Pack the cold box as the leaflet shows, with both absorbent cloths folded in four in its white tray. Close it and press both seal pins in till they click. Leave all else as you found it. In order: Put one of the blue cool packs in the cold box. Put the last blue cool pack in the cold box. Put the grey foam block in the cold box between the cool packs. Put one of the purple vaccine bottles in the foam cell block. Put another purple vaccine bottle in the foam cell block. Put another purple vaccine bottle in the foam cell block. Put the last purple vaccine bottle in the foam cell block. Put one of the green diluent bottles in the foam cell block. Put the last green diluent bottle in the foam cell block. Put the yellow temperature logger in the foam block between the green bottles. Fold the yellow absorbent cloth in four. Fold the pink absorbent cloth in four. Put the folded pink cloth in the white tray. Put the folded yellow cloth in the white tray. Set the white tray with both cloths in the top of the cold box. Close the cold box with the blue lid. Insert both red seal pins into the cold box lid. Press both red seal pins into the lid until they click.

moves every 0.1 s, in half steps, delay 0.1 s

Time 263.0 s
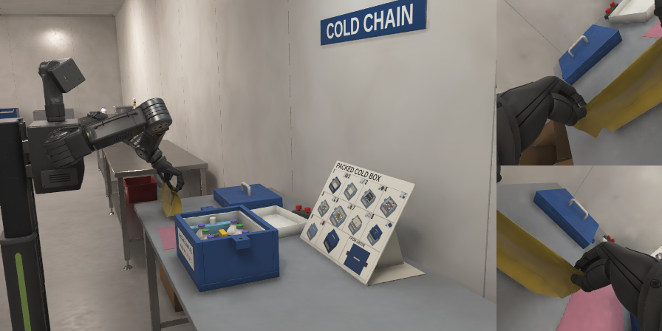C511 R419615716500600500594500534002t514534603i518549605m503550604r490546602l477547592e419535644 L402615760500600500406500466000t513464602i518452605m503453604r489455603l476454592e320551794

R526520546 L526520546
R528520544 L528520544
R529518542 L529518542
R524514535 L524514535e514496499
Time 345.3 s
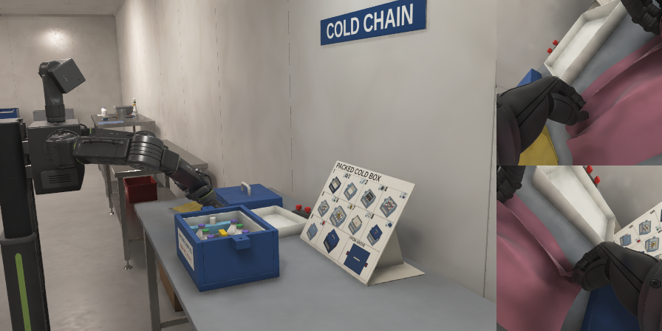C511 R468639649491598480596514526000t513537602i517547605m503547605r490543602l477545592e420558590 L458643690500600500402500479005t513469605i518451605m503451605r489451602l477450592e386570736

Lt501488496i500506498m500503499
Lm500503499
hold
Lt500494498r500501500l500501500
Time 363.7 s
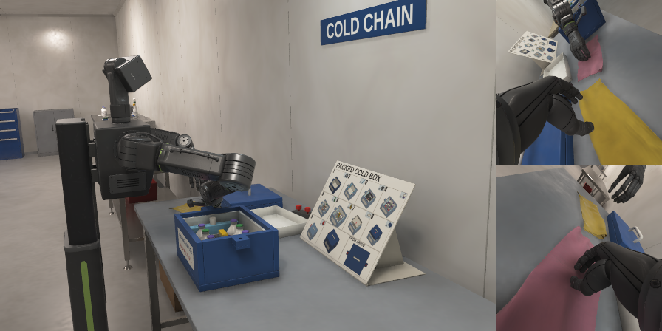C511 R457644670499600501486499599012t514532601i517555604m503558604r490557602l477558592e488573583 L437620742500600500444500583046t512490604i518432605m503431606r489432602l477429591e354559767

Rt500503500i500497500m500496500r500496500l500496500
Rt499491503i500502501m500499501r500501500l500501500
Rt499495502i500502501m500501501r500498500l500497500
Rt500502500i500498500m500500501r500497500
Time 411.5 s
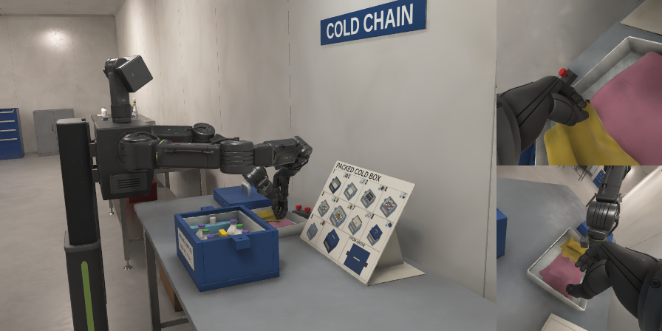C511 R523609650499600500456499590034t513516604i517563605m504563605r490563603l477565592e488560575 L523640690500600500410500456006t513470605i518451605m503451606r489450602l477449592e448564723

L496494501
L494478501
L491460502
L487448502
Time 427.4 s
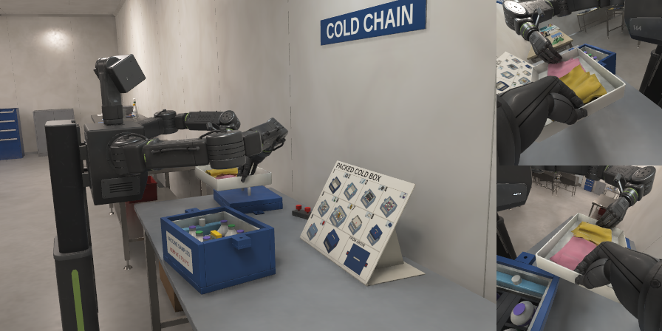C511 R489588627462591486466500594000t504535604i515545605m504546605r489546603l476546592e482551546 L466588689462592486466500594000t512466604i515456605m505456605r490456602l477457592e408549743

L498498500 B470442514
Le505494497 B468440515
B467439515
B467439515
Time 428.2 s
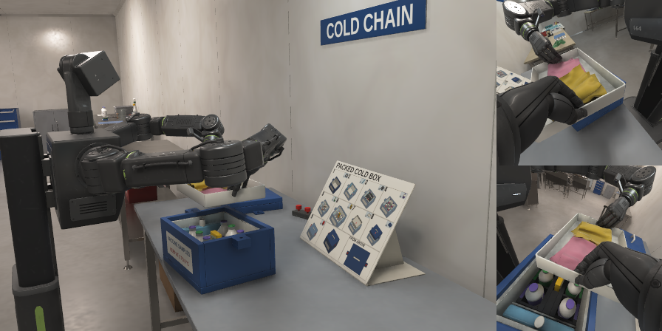C511 R483588580463591483458500591000t504535604i515545605m504546605r489546603l476546592e484552499 L456588639463592483458500591000t512466604i515456605m505456605r490456602l477457592e393548688

B477459510
B481465508
B486473507
B490481505
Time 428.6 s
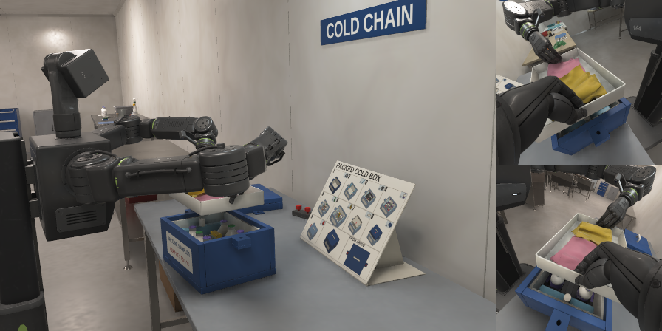C511 R482588562464591482455499589000t504535604i515545605m504546605r489546603l476546592e485552482 L453588621464592482456500590000t512466604i515456605m505456605r490456602l477457592e388548668

B495490502
hold
hold
hold
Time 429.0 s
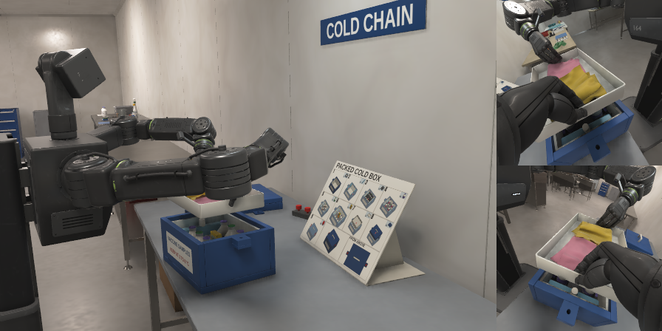C511 R482588558464591482454499589000t504535604i515545605m504546605r489546603l476546592e486552477 L452588616464592482455500589000t512466604i515456605m505456605r490456602l477457592e387548662

hold
hold
hold
hold
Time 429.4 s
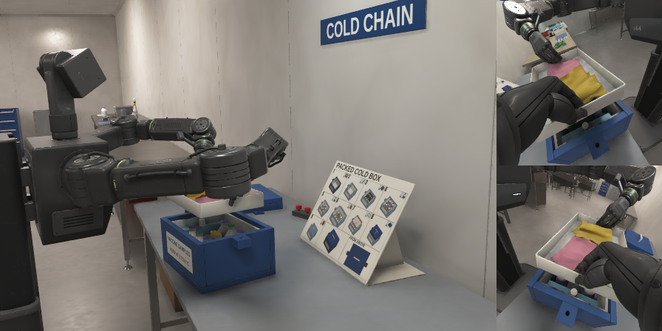C511 R482588558464591482454500589000t504535604i515545605m504546605r489546603l476546592e486552477 L452588616464592482455500589000t512466604i515456605m505456605r490456602l477457592e387548662

hold
R498506500500500500500 L498506500500500500500
R496514499 L496514499
R496526497 L496526497
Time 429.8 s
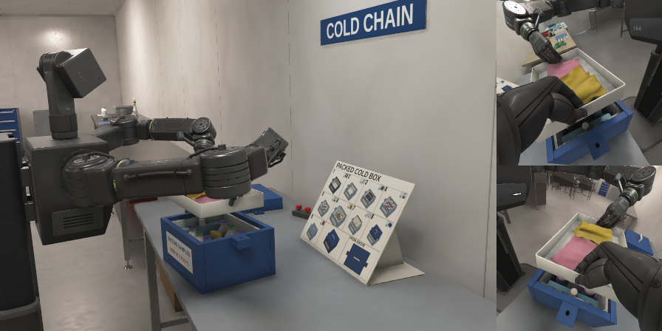C511 R482588558464591482454500589000t504535604i515545605m504546605r489546603l476546592e486552477 L452588616464591482455500589000t512466604i515456605m505456605r490456602l477457592e387548662

R496534499 L496534499
R498540500 L496540499
R498540500 L496542499
R496540499 L496542499
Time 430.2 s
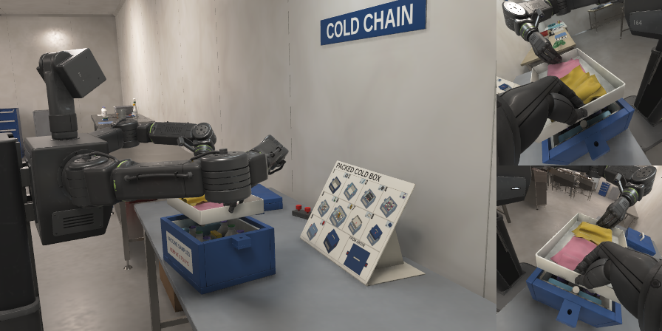C511 R482594558464591481454500589000t504535604i515545605m504546605r489546603l476546592e486554477 L452593616464591482455500589000t512466604i515456605m505456605r490456602l477457592e387551663

R496540499 L496540499
R496534499 L496534499
R498526500 L496526499
R498516500 L496516499
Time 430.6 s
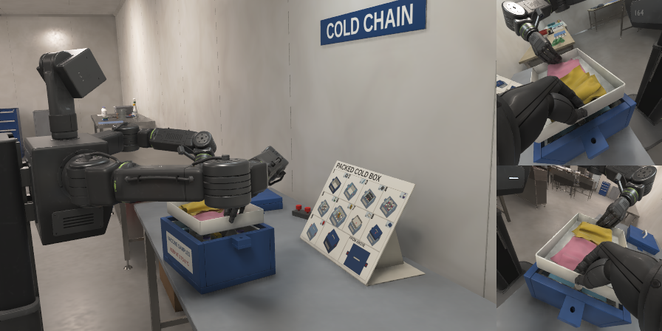C511 R482601558464591481454500589000t504535604i515545605m504546605r489546603l476546592e486557477 L452600616464591482455500589000t512466604i515456605m505456605r490456602l477457591e388554663

hold
hold
L498498500500498500500
Le502490498
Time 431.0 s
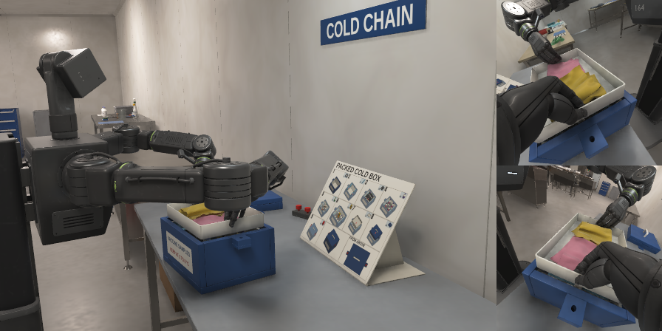C511 R482603558464591482454500589000t504535604i515545605m504546605r489546603l476546592e486558477 L452603616464592482455500589000t512466604i515456605m505456605r490456602l477457591e387555663

hold
hold
hold
hold
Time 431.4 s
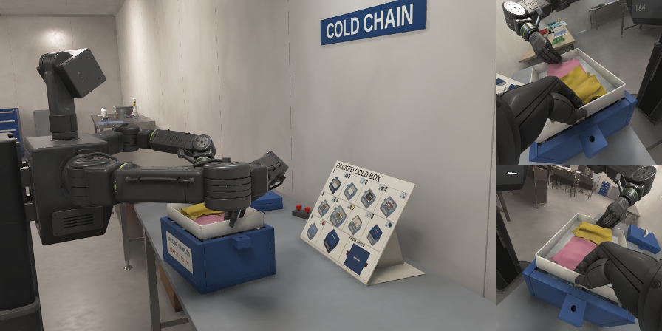C511 R482603558464591482454500589000t504535604i515545605m504546605r489546603l476546592e486558477 L452603616464591482455500589000t512466604i515456605m505456605r490456602l477457591e387554663

R498498498 L498500498
R500500498 L498502498
R500504498 L500504498
R500508498 L500506498
R500508498e503500505 L500508500
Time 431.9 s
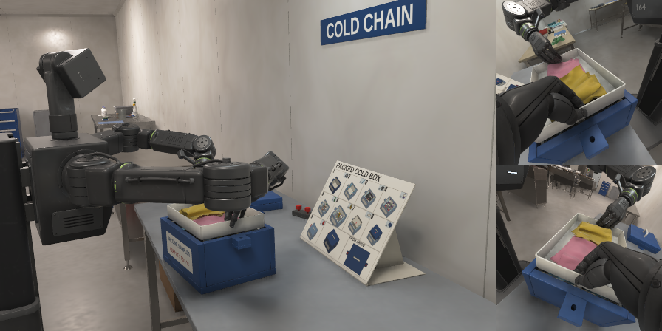C511 R482603558464591482454500589000t504535604i515545605m504546605r489546603l476546592e486558477 L452603616464591482455500589000t512466604i515456605m505456605r490456602l477457591e388554663

R498508500e501500504 L498510500
R498508500e501500504 L498508500
Re501502504 L496506499
hold
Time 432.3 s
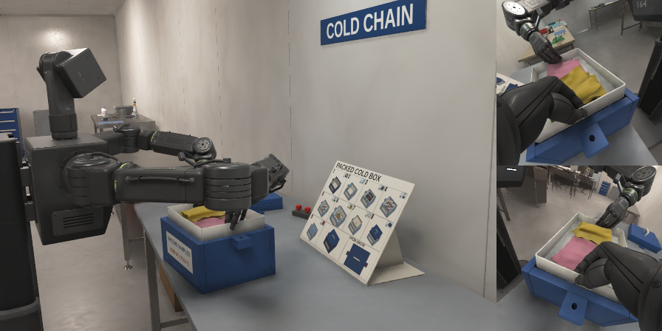C511 R482605558464591481454500589000t504535604i515545605m504546605r489546603l476546592e486559477 L452605616464591481455500589000t512466604i515456605m505456605r490456602l477457591e388555663

R498500498
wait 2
L498498500
hold
R498500500 L498500500
R498504500 L498504500
R498506500 L498506500
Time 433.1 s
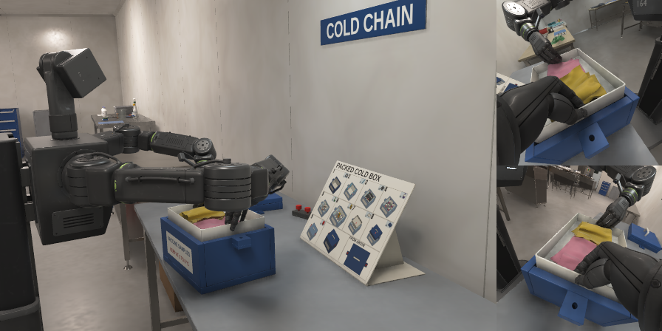C511 R482606558464591482454500589000t504535604i515545605m504546605r489546603l476546592e486559477 L452606616464591481455500589000t512466604i515456605m505456605r490456602l477457591e388555663

R498508498 L498508500
R498506498 L498508500
R498506498 L496506499
L496504499
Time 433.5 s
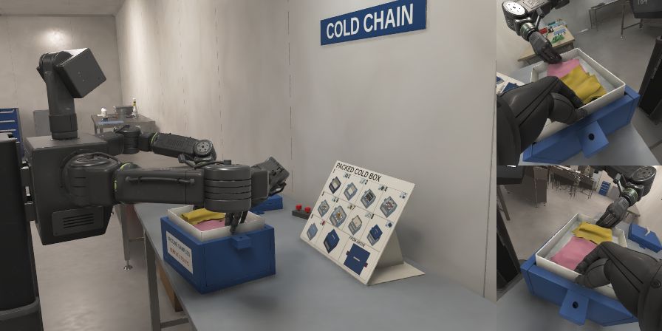C511 R482607558464591482454499589000t504535604i515545605m504546605r489546603l476546592e486559477 L452607616464591482455500589000t512466604i515456605m505456605r490456602l477457591e388556663

hold
hold
L498500500
R498500498 L498498500
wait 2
R498502498500500500500t511524489i502488495m500494497r501496498l500498499 Lt503478489i501513494m500506497r500502499l500499500
Rt509511496i502495498m500500499r500501499l499502500 Lt502490496i502505497m499500499r500497500l499495500
Rt508495500i502505500m500506500r500505500l500507500 Lt500504500i502494500m499493500r500493500l499489501
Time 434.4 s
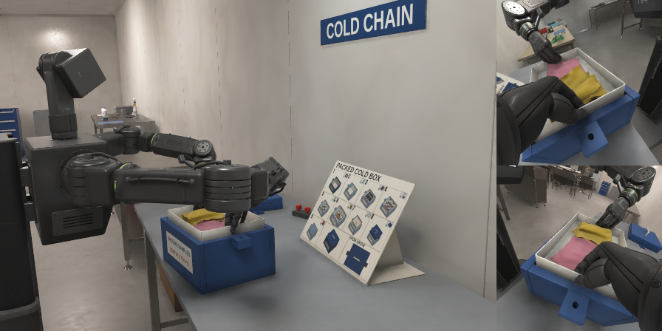C511 R482607558464591482454499589000t504535604i515545605m504546605r489546603l477546592e486560477 L452607616464592482455500589000t512466604i515456605m505456605r490456602l477457592e388556663

Rt507489501i501509500m500508500r500505500l500509500 Lt500510500i503490500m499490500r500495499l500491500
Rt506488501i501510500m500508500r500506499l501506499 Lt500511501i502490500m499490501r500492500l500493500
Ri501507500m500504500r500505500l500504499 Li501494501m500495501l501496500
Rt501497500i500502500 Lt500503500i501498500
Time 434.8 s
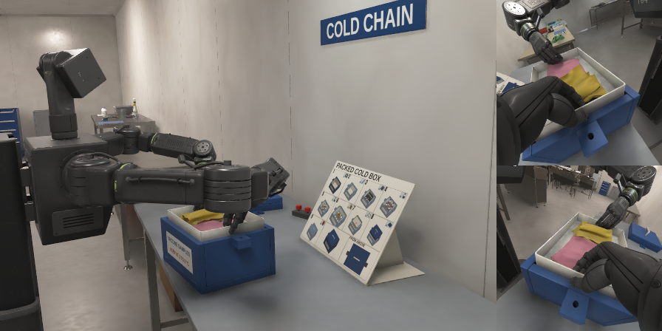C511 R482607558464591482454499589013t512527604i517552605m504553605r489551602l477554592e486560477 L452607616464591481454500589013t512473604i517447605m504447605r489450602l477447592e388556663

R498498500
Lt500499500i500501500l500499500
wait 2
R498490500 L498492498
R498482500 L498482498
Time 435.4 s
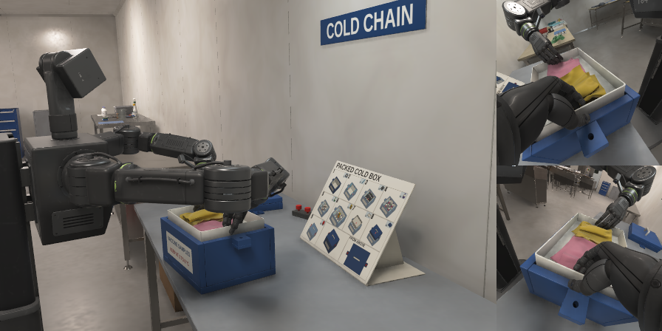C511 R482607558464591482454499589018t513524604i517554605m504554605r489555602l477556591e486560477 L452607616464591481454500589017t513476605i518446606m504445606r489446602l477444592e388556663

R498470500 L498470498
R496460499t499497500i500503500m500503500r500503500l500504500 L498460500t500502500i500498500m500498500r500497500l500498500
R498454498500502498500t499494500i500506500m500506500r500506500l500507500 L498454502502498498500t500507500i500494500m500494500r500493500l500493500
R499452496501504494500e497474493 L497454504503494496500i500494500r500494500
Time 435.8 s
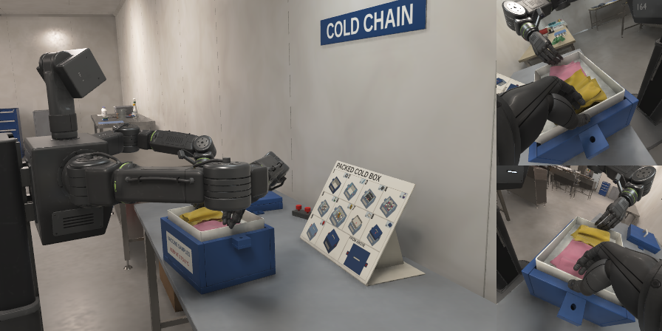C511 R482602558464591482454499589020t513523604i517556605m504556605r489556602l477558591e486558477 L452602616464592482454500589019t513476605i518445606m504445606r489444602l477443592e388555663

R503456493502512488500t500496500 L496456509508484491500
R506458489503520482500 L497458516513476486500
R509460485506526479500 L498458520515468483500
R509460483507530475500 L498460520518464481500
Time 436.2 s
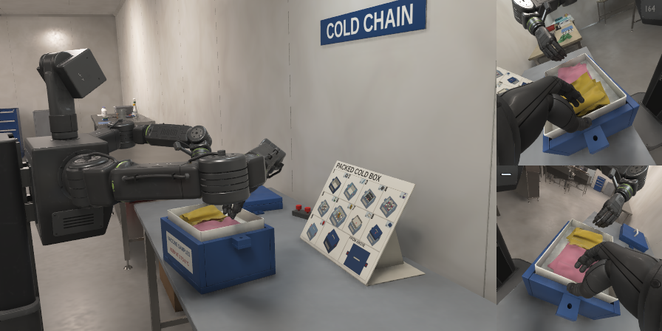C511 R483595557469594485461501592029t512518604i517560605m504560605r489561602l477563591e485554474 L452595618471594483446498584030t512482604i518440606m504439606r489439602l477437592e384551664

R511462484507530473500 L498460522518462481500e446468508
R511462484507532473500 L498462522518462479500
R511462484507530473500 L498462522518462479500
R511462484507530473500 L498462522518464479500
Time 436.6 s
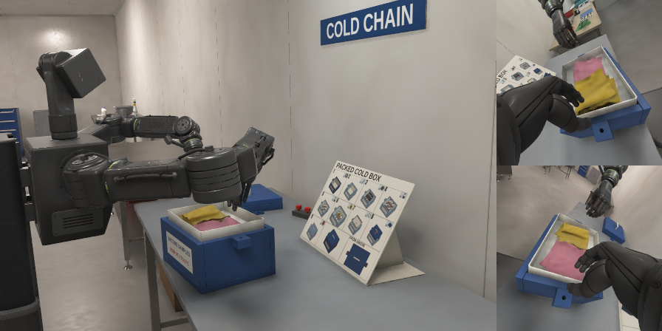C511 R486589555482598494478502598029t512518604i517560605m504560605r489561602l477563591e481550465 L453589622485598489429497570030t512482604i518440606m504439606r489439602l477437592e374546666

R511462484507532475500 L498464522518464481500
R511466484506532477500t500497500i500503500m500503500r501503500l500503500 L500466522517462483500t500502500i500498500m500498500r500498500l500498500
R511472486503534482500t500495500i500505500m500505500r501506500l500505500 L503474519515460486500t500507500i500492500m500492500r500492500l500493500
R511482486502534488500m500505500 L505482517510458492500t500510500i500490500m500490500r500490500l500493500
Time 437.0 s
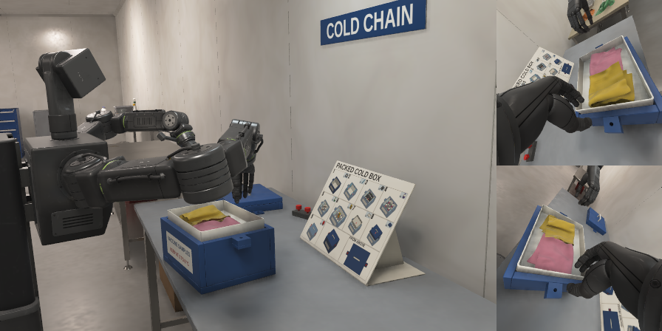C511 R489583553496600499496501600032t512517604i517562605m504562605r489562603l477564591e477548458 L453583626497600497415499553032t512483604i518439606m504438606r489438602l477436592e366543666

R513488486501536494500 L506492513505456495500t500508500
R513492484501536496500 L508496514502454498500l500496500e497480495
R513492484500536498500 L508498512500452498500
R513494484500538500500e491490492 L508498512500452500500
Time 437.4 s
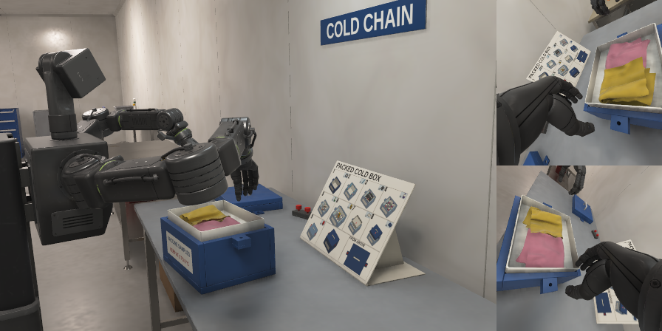C511 R491581550500600500517500599039t512513604i517565605m504566605r490566602l477568591e474547455 L455582629500600500404500529049t512492605i518430606m504429606r489429602l477428592e364541666

R513494484500538500500 L508500512500454500500
R513494486500538500500 L508498514500454500500
R513494486500536500500 L508500514500454500500
R513494486500536500500 L508498512500452500500
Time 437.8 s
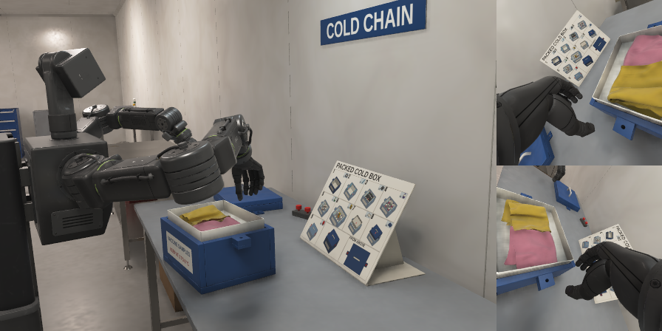C511 R494581548500600500538500592039t512513604i517565605m504566605r490566602l477568591e473546453 L456582631500600499400500502050t512492605i518430606m504429606r489429602l477427592e365538665

R513494484500538500500 L508498512502452500500
R513494484500536498500 L508498512502454498500
R511494486498532498500 L506498509502462498500
R508496489498524500500 L505498507500470498500
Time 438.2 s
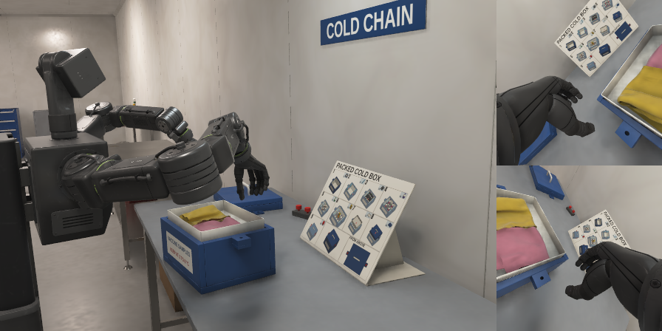C511 R496580546500600501557500582039t512513604i517565605m504566605r490566602l477568591e472546452 L458582633500600500403500476050t512492605i518430606m504429606r489429602l477427592e368536664

R503496494500516500500 L501498504500482500500
R500498498
hold
hold
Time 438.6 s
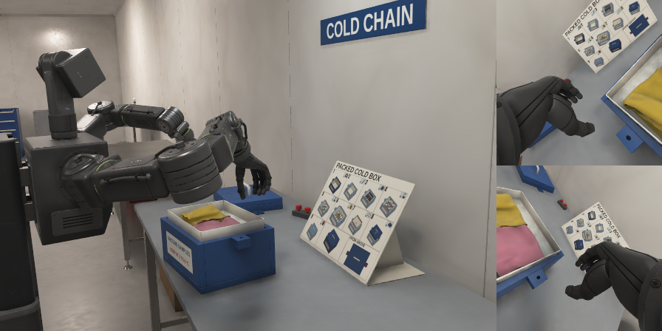C511 R497579545500600500564500577039t512513604i517565605m504566605r490566602l477568591e472546452 L459582634500600500406500465050t512492605i518430606m504429606r489429602l477427592e370535663

hold
L498500500 B501502499
B503507498
B507515496
B511523495
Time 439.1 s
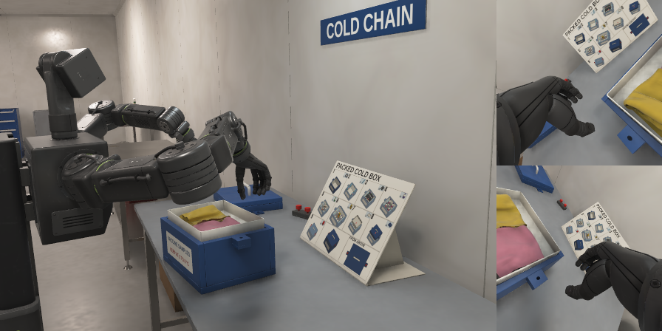C511 R497579545500600501564500576039t512513604i517565605m504566605r490566602l477568591e472546453 L459582635500600500406500466050t512492605i518430606m504429606r489429602l477427592e370535665

B515530493
B519537491
B522543488
B524549487
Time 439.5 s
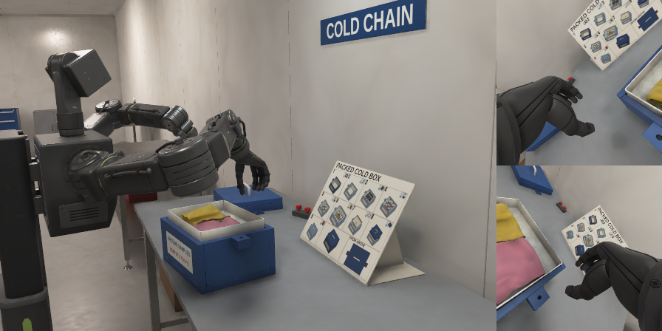C511 R497579559500600500566500575039t512513604i517565605m504566605r490566602l477568591e470546465 L461582649500600500405500468050t512492605i518430606m504429606r489429602l477427592e372535678

B526554486
B529558485
B531560484
B531562484
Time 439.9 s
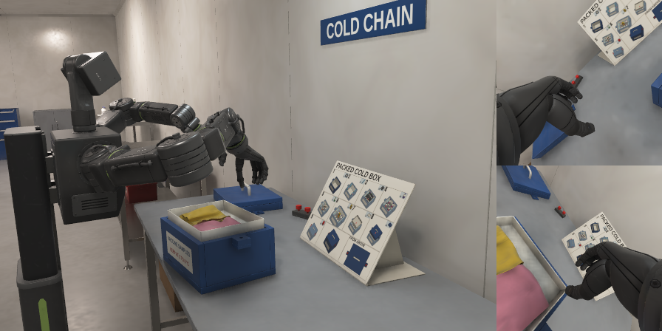C511 R496579579500600501569500572039t512513604i517565605m504566605r490566602l477568591e465546486 L464582672500600500404500472050t512492605i518430606m504429606r489429602l477427592e377535704

B532564484
B532564484
B531562484
B530560484
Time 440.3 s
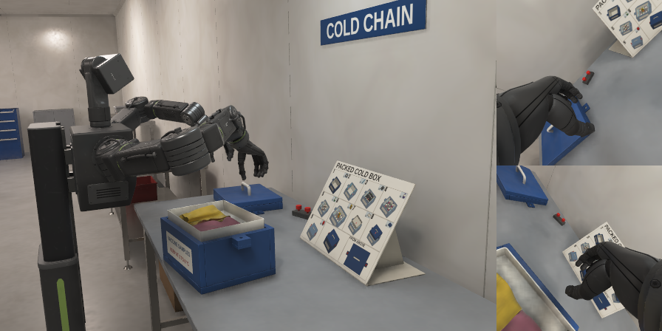C511 R498579607500600500573500568039t512513604i517565605m504566605r490566602l477568591e461546518 L471582701500600500403500478050t512492605i518430606m504429606r489429602l477427592e386535741

B529558485
B527554486
B525549488
B522544489
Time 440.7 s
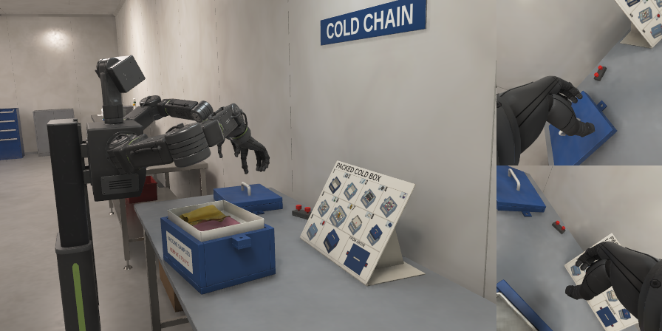C511 R500579626500600500576500565039t512513604i517565605m504566605r490566602l477568591e460546536 L476582721500600500402500481050t512492605i518430606m504429606r489429602l477427592e392535760

B518537490
B515530492
B511523494
B507516496
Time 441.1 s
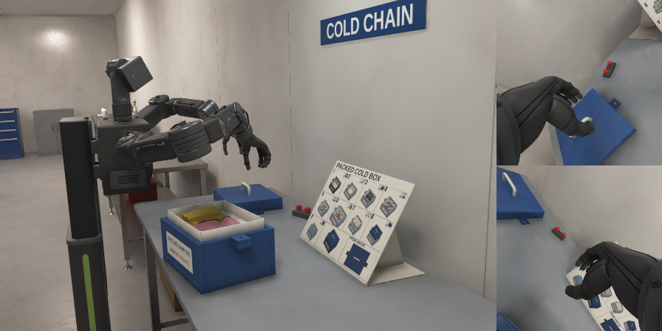C511 R501579639500600500577500563039t512513604i517565605m504566605r490566602l477568591e459546551 L480582735500600500401500484050t512492605i518430606m504429606r489429602l477427592e398535778

B504508498
hold
hold
hold
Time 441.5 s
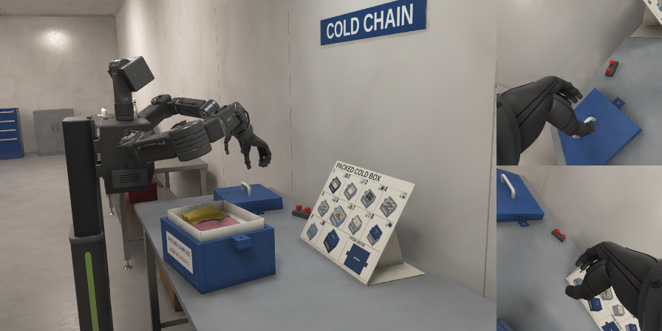C511 R502579642500600500578500563039t512513604i517565605m504566605r490566602l477568591e459546555 L481582737500600500401500485050t512492605i518430606m504429606r489429602l477427592e400535783

hold
hold
hold
hold
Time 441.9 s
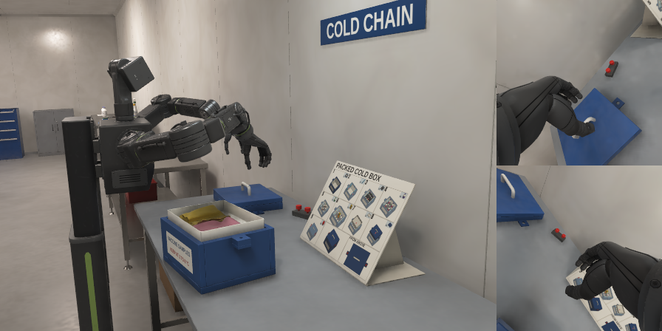C511 R502579641500600500578500563039t512513604i517565605m504566605r490566602l477568591e459546555 L481582737500600500401500484050t512492605i518430606m504429606r489429602l477427592e400535783

hold
L500508508500498500500
L504520523500496500500
L511538541500492500500
L514552556500490500500
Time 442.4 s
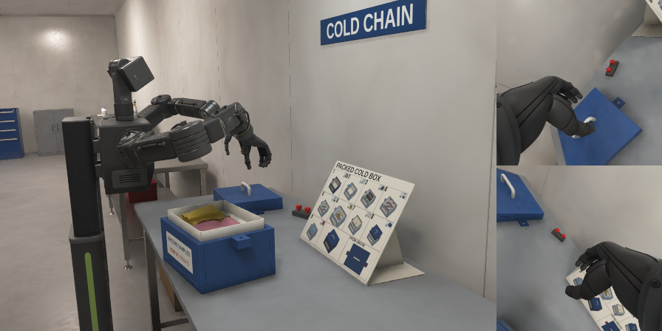C511 R502579641500600500578500563039t512513604i517565605m504566605r490566602l477568591e459546555 L482583738500600500401500484050t512492605i518430606m504429606r489429602l477427592e400536783

L516562564500488500500
L518566568500486498500
L518566568500486498500
L518566568502486498500
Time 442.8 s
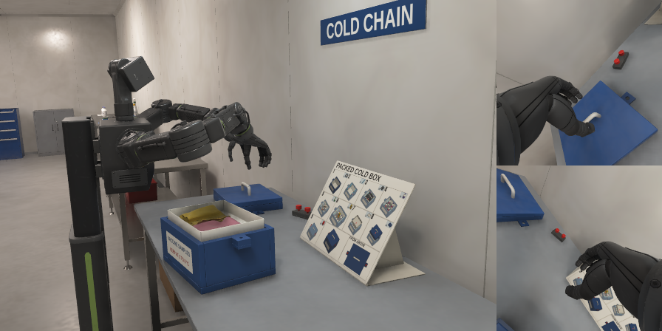C511 R502579641500600500578500563039t512513604i517565605m504566605r490566602l477568591e459546555 L485593748500600499403500477050t512492605i518430606m504429606r489429602l477427592e399541785

L516564564502488500500e506524503
L516562558502490500500e508520501
L511560549e506516501
L509556538500496498500
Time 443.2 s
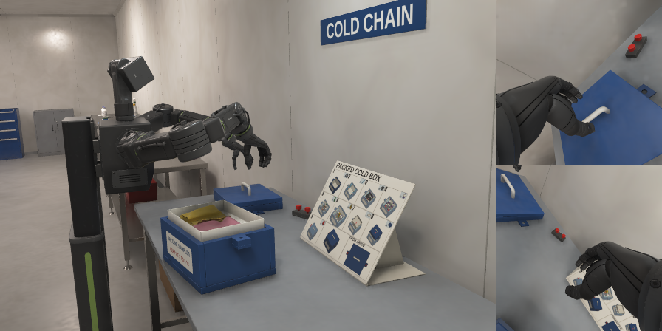C511 R502579641500600500578500563039t512513604i517565605m504566605r490566602l477568591e459546555 L488604759500600500404499470050t512492605i518430606m504429606r489429602l477427592e399545786

L506552532
L505550527
L504542521
L503532515
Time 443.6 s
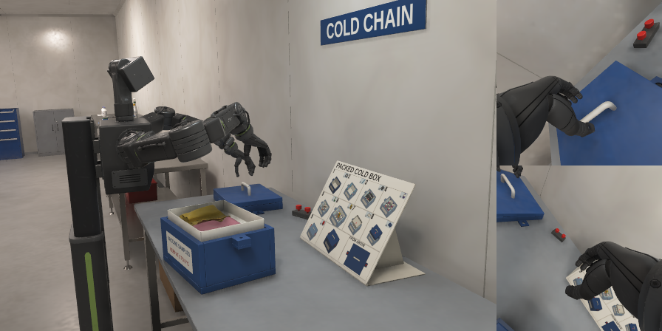C511 R502579641500600500578500563039t512513604i517565605m504566605r490566602l477568591e459546555 L490613765500600500405500469050t512492605i518430606m504429606r489429602l477427592e400549786

L500518508
L499508504
hold
hold
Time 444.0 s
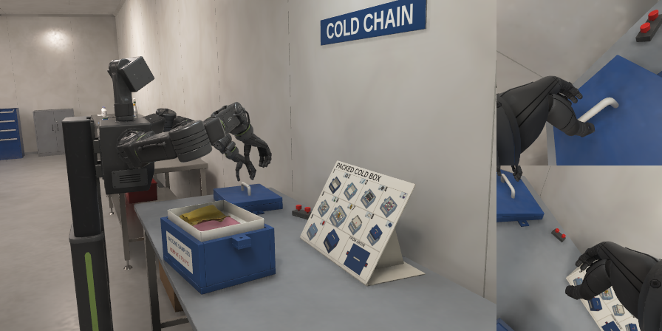C511 R502579641500600500578500563039t512513604i517565605m504566605r490566602l477568591e459546555 L490617767500600500405500469050t512492605i518430606m504429606r489429602l477427592e400550786

hold
L498510500
L498522500
L498532500
L498532500
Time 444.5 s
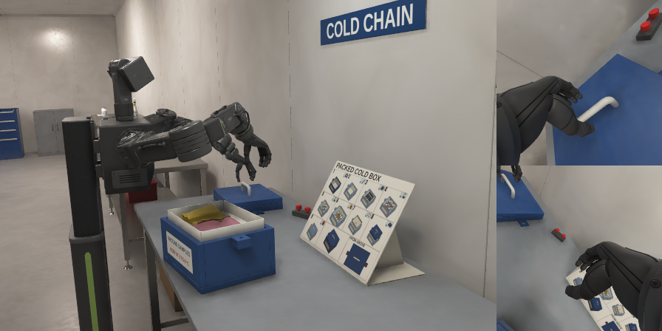C511 R502579641500600500578500563039t512513604i517565605m504566605r490566602l477568591e459546555 L490619767500600500405500469050t512492605i518430606m504429606r489429602l477427592e401551786

L498530500
L498528500
L498518500
hold
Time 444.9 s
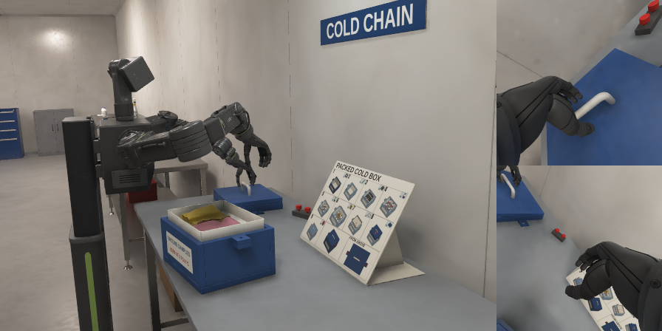C511 R502579641500600500578500563039t512513604i517565605m504566605r490566602l477568591e459546555 L490624767500600500405500469050t512492605i518430606m504429606r489429602l477427592e402554786

hold
hold
Lt500497500i500502500m500503500r500503500l500501500
Lt500494500i500504500m500505500r500505500l500503500
Li500504500m500505500
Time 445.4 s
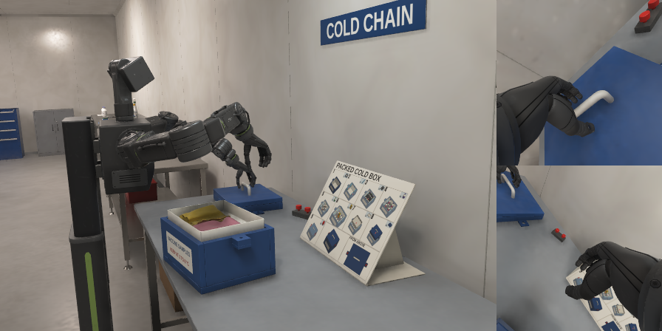C511 R502579641500600500578500563039t512513604i517565605m504566605r490566602l477568591e459546555 L490626767500600500405500469048t512491605i518430606m504430606r489430602l477428592e402554786

Lt500495500i500505500m500506500r500505500l500503499
Lt500496500i500505500m500506500r500505500l500503500
Lt500496500i500505500m500506500r500505500l500503500
Lt500496500i500506500m500506500r500505500l500505500
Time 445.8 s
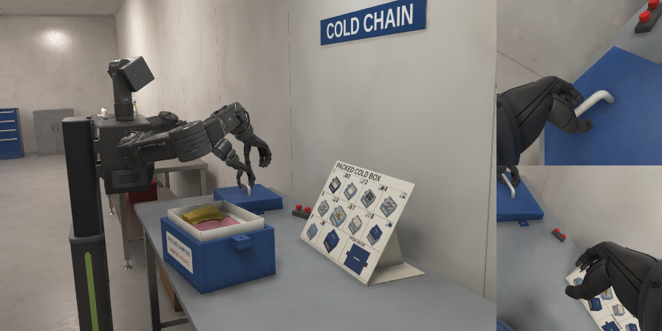C511 R502579641500600500578500563039t512513604i517565605m504566605r490566602l477568591e459546555 L490626767500600500405500469034t513484605i518437606m504439606r489437602l477433592e402554786

Lt500496500i500506500m500506500r500505500
Lt500496500i500506500m500506500r500505500l500504500
Lt500496500i500507500m500506500r500505500l499504500
Lt500496500i500507500m500506500r500505500l499504500
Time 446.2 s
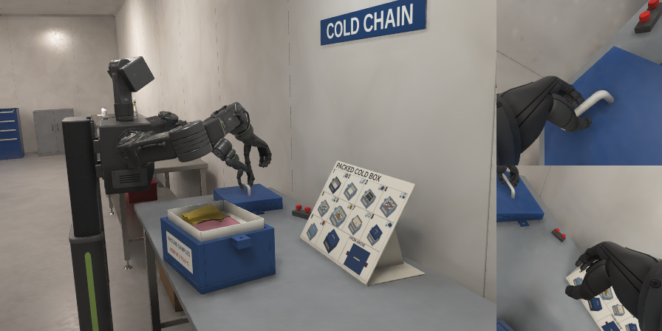C511 R502579641500600500578500563039t512513604i517565605m504566605r490566602l477568591e459546555 L490626767500600500405500469024t513480605i518443606m504445606r490442602l477437592e402554786

Lt500495500i500507500m500506500r500505500l500504500
Lt500495500i500507500m500506500r500505500l500505500
Lt500495500i500507500m500506500r500506500l500505500
Lt500495500i500502499m500501499r500506500l500505500
